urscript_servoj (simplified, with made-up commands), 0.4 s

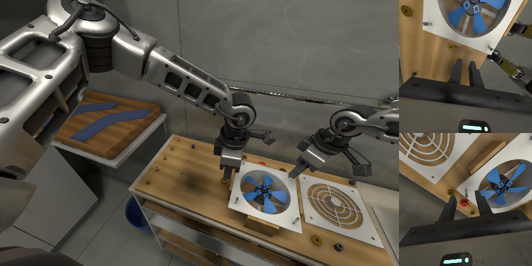R joints 104 34 -122 89 -75 58 -12, 507 -156 929, 8 15 -99, -87 50 0, 42. L joints 111 17 -122 102 -73 61 172, 409 47 948, 0 -1 -100, -99 -12 0, 17. Torso joints 438. Base. Camera 120 30 1322, 73 27 -63, 35 -94 0
right: servoj([1.8128, 0.5977, -2.1207, 1.5568, -1.3065, 1.0050, -0.2127])
right: rq_move(157)
left: servoj([1.9438, 0.2896, -2.1369, 1.7767, -1.2729, 1.0714, 2.9956])
left: rq_move(215)
set_torso([0.438])
set_base([0.000, 0.000, 0.0000])

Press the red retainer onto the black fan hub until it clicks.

right: servoj([1.7433, 0.2637, -2.2003, 1.2918, -1.4092, 0.8907, 0.7929])
left: servoj([2.0506, 0.5912, -2.2180, 2.0103, -1.3331, 1.0926, 2.9163])
set_base([0.000, 0.000, -0.0001])
